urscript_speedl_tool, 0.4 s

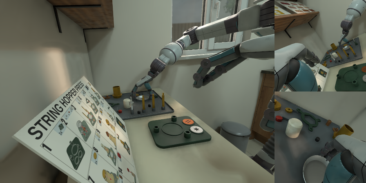R 17 318 863, 0 100 -1, -98 0 21, 92, tips 21 2 153, 34 115 155, 9 114 154. L 197 110 251, -27 90 35, 54 45 -71, 119, tips 21 14 152, 30 -130 154, 6 -130 154. Base. Camera 344, -2 30 95, 100 7 0

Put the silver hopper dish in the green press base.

speedl(in_tool([0.000, -0.001, -0.021, 0.00, 0.00, -0.01]), a=5) # right
rq_move(93) # right
set_thumb([0.000, 0.012, 0.000]) # right
set_index([-0.002, -0.009, 0.000]) # right
set_middle([0.000, -0.010, 0.000]) # right
speedl(in_tool([0.000, 0.000, 0.000, 0.00, 0.00, 0.00]), a=5) # left
rq_move(0) # left
set_thumb([0.000, 0.000, 0.000]) # left
set_index([0.000, 0.000, 0.000]) # left
set_middle([0.000, 0.000, 0.000]) # left
set_base([0.000, 0.000, 0.000])
